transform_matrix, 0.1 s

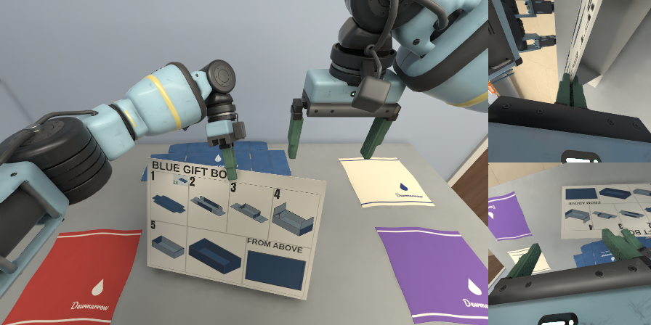R 409 -139 420, 0 0 -100, 0 100 0, 110. L 491 26 283, -53 -18 -83, 84 -18 -51, 3. Base. Head 0 42. Camera 127 0 646, 74 0 -67, 0 -100 0
right matrix: -1.000 0.000 0.002 0.409 0.000 1.000 0.002 -0.139 -0.002 0.002 -1.000 0.420; gripper: 0.110
left matrix: 0.055 0.843 -0.535 0.491 0.968 -0.177 -0.179 0.026 -0.246 -0.508 -0.826 0.283; gripper: 0.003
base: 0.000 0.000 0.000
head: 0.000 0.733

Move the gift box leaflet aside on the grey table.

right matrix: -1.000 0.000 0.015 0.412 0.000 1.000 0.002 -0.139 -0.015 0.002 -1.000 0.420
left matrix: 0.002 0.847 -0.532 0.493 0.969 -0.133 -0.207 0.033 -0.246 -0.515 -0.821 0.285; gripper: 0.001
head: 0.000 0.730
